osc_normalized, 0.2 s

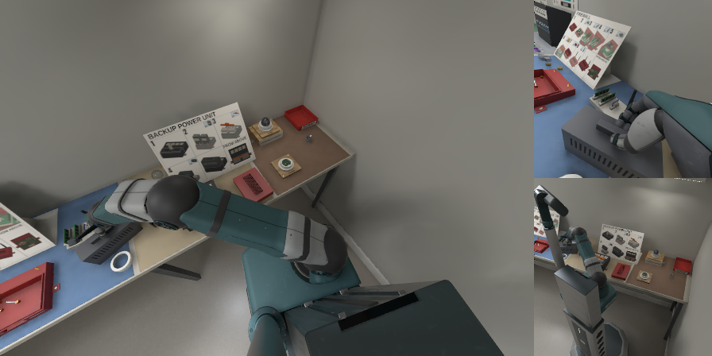R 359 698 904, -23 34 -91, 81 59 2, 13, tips 16 33 124, 21 61 125, 4 61 125. Base. Camera 7 154 1570, 53 -15 -84, -27 -96 0

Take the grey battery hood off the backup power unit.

[0.000, 0.000, -0.004, 0.000, 0.000, 0.000, 0.60, -0.001, -0.037, 0.005, 0.001, 0.030, 0.003, 0.000, 0.032, 0.001, 0.000, 0.000, 0.000]
